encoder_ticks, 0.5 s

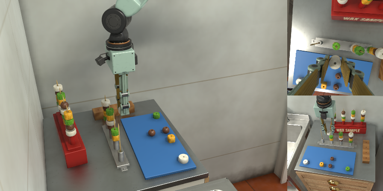R joints -60 41 95 0 43 -30, 437 711 1096, 1 0 -100, 100 0 1, 36. Torso joints 255. Camera -581 931 1689, 85 -25 -47, -30 -95 -3
1362,2515,3131,2045,2542,1711,36,255

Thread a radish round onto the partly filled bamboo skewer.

1347,2536,3062,2045,2596,1726,32,255
